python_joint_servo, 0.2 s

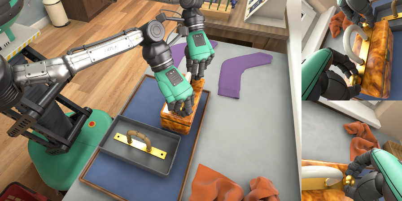R joints 75 5 -77 60 29 -86 89, 637 -14 846, 1 1 -100, 83 -56 0, 18, tips 13 30 124, 24 62 125, 6 65 124, -10 40 59, -22 40 53. L joints 65 24 -46 55 74 -66 -44, 652 140 845, 1 0 -100, -52 85 0, 18, tips 15 -30 124, 24 -63 125, 6 -63 125, -10 -40 59, -22 -40 53. Torso joints 246. Camera 662 -340 1270, -20 60 -78, 96 29 -3
right.servo_j([1.317, 0.080, -1.343, 1.041, 0.503, -1.505, 1.557])
right.gripper.move(0.018)
right.move_thumb(0.013, 0.030, 0.124)
right.move_index(0.024, 0.062, 0.125)
right.move_middle(0.006, 0.065, 0.124)
right.move_ring(-0.010, 0.040, 0.059)
right.move_little(-0.022, 0.040, 0.053)
left.servo_j([1.129, 0.412, -0.802, 0.968, 1.293, -1.156, -0.775])
left.gripper.move(0.018)
left.move_thumb(0.015, -0.030, 0.124)
left.move_index(0.024, -0.063, 0.125)
left.move_middle(0.006, -0.063, 0.125)
left.move_ring(-0.010, -0.040, 0.059)
left.move_little(-0.022, -0.040, 0.053)
torso.move(0.246)

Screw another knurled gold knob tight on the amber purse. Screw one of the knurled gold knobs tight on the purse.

right.servo_j([1.327, 0.195, -1.380, 1.179, 0.568, -1.360, 1.357])
right.gripper.move(0.020)
right.move_thumb(0.014, 0.029, 0.124)
right.move_index(0.023, 0.064, 0.125)
right.move_middle(0.007, 0.066, 0.124)
right.move_ring(-0.010, 0.040, 0.060)
right.move_little(-0.021, 0.040, 0.053)
left.servo_j([1.089, 0.457, -0.818, 1.095, 1.189, -1.093, -0.520])
left.gripper.move(0.020)
left.move_thumb(0.015, -0.029, 0.124)
left.move_index(0.024, -0.064, 0.125)
left.move_middle(0.007, -0.064, 0.125)
left.move_ring(-0.010, -0.040, 0.060)
left.move_little(-0.021, -0.040, 0.054)
